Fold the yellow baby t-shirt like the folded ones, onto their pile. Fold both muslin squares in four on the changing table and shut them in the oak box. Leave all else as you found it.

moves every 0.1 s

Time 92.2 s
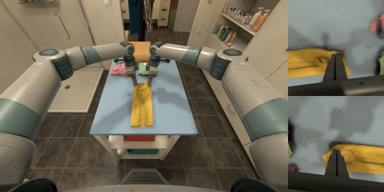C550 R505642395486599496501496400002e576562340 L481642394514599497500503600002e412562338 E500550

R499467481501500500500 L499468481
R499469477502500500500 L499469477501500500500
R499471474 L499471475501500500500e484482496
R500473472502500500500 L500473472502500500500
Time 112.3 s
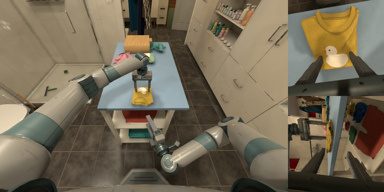C550 R502659334465517592500598482070e600623303 L493657393500600500400500499084e430588335 E500550

L500502492
L499502486
L499502482e490503498
L499501480
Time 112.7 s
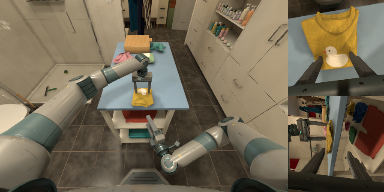C550 R502659334465517592500598482070e600623303 L493658390500600501400500499084e428589335 E500550

L499501480
L499501480
L499501480
L499501480
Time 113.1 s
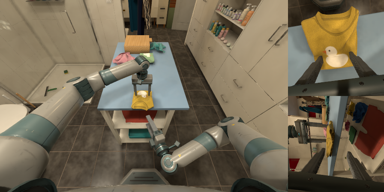C550 R502659334465517592500598482070e600623303 L493657384500600501400500499084e424591334 E500550

L499502480
L499502480
L499502480
L499501481
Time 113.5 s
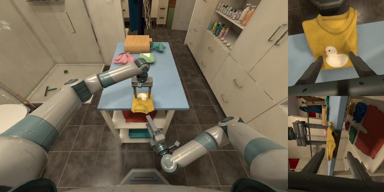C550 R502659334465517592500598482070e600623303 L493658378500600501400500499084e421593333 E500550

L499501486
hold
hold
hold
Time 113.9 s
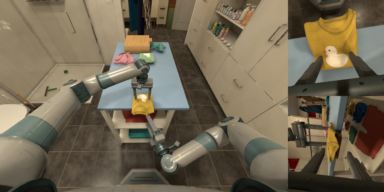C550 R502659334465517592500598482070e600623303 L493658375501600501400501499084e420593332 E500550

hold
hold
hold
hold
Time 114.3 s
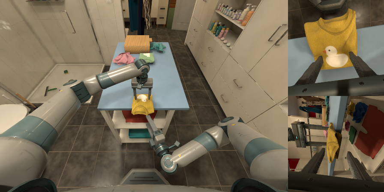C550 R502659334465517592500598482070e600623303 L493657375501600500400501499084e420593332 E500550

hold
hold
hold
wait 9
R495500510
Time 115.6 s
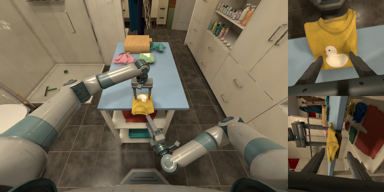C550 R502659334465517592500598482070e600623303 L493657375501600500400501499084e420593332 E500550

R491500521500500500503
R488500531e490491515
R487501532500500500500e489490517
R488500530e490490516
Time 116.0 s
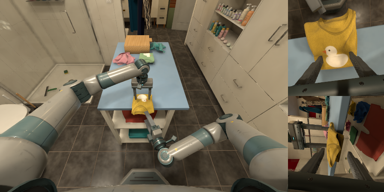C550 R499660342465516592500598483073e597621306 L493657375500600500400500499084e420593332 E500550

R489499527e491491513
R490499525e492492511
R490498523500500500496e492493510
R493498516e495494508
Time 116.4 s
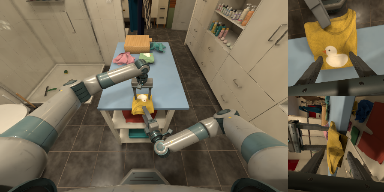C550 R495660351465516592500598483069e594618310 L493657375500600500400500499084e420593332 E500550

R496498508500500500496
R499498501
R500497499500500500496
hold
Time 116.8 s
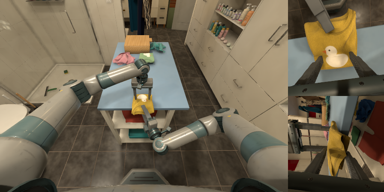C550 R494659354465516592500598483061e594618311 L493657375501600500400501499084e420593332 E500550

R500497499500500500496
hold
R500497499500500500496
hold
